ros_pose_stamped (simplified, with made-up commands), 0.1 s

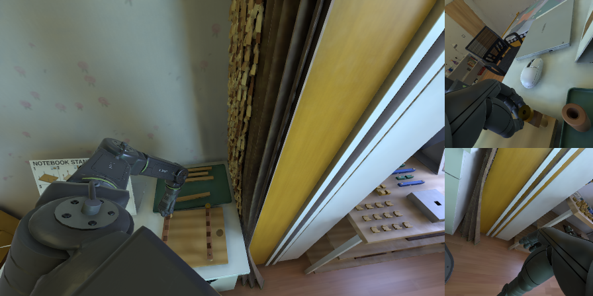R 222 -261 733, -9 -3 -100, 95 29 -10, 81, tips 13 -10 103, 18 89 104, 3 90 105, -11 90 102, -24 88 86. L 275 459 838, 0 0 -100, 99 11 0, 5, tips 5 -33 102, 20 -54 106, 5 -46 103, -8 -36 47, -19 -35 42. Base. Head 35 45. Camera 118 46 1597, 58 41 -70, 58 -81 0
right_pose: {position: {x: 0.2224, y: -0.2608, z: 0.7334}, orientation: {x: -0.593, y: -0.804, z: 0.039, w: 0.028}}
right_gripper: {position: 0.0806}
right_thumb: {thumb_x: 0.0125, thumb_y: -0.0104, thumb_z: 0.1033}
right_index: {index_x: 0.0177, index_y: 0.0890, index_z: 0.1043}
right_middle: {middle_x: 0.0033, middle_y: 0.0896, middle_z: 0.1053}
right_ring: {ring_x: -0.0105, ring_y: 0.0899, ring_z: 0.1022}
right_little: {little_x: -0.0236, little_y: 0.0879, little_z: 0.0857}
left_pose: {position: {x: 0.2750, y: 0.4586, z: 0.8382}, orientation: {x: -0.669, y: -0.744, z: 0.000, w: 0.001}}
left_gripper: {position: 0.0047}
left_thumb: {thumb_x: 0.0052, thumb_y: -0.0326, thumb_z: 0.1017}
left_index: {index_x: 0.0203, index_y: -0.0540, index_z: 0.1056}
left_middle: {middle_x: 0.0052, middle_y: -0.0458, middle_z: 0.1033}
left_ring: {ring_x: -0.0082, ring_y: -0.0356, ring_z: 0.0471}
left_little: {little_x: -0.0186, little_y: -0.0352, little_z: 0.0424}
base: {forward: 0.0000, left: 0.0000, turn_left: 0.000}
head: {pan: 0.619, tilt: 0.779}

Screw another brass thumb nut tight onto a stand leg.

right_pose: {position: {x: 0.2224, y: -0.2605, z: 0.7335}, orientation: {x: -0.593, y: -0.804, z: 0.040, w: 0.028}}
left_pose: {position: {x: 0.2759, y: 0.4598, z: 0.8376}, orientation: {x: -0.668, y: -0.745, z: 0.001, w: -0.001}}
left_gripper: {position: 0.0028}
left_thumb: {thumb_x: 0.0117, thumb_y: -0.0321, thumb_z: 0.1026}
left_index: {index_x: 0.0193, index_y: -0.0485, index_z: 0.1046}
left_middle: {middle_x: 0.0052, middle_y: -0.0489, middle_z: 0.1043}
left_ring: {ring_x: -0.0083, ring_y: -0.0350, ring_z: 0.0475}
left_little: {little_x: -0.0186, little_y: -0.0352, little_z: 0.0434}
head: {pan: 0.617, tilt: 0.779}
